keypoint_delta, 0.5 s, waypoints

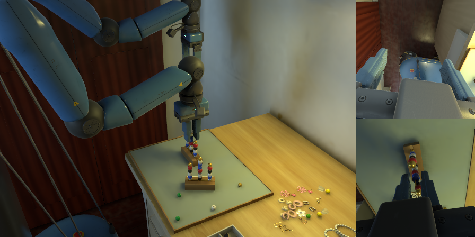R 25 597 891, 0 100 0, 91 0 42, 20. L 37 498 1265, 0 100 0, 37 0 -93, 94. Base. Camera 695, -1 51 86, 100 3 0

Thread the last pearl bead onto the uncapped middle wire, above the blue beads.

R504460495
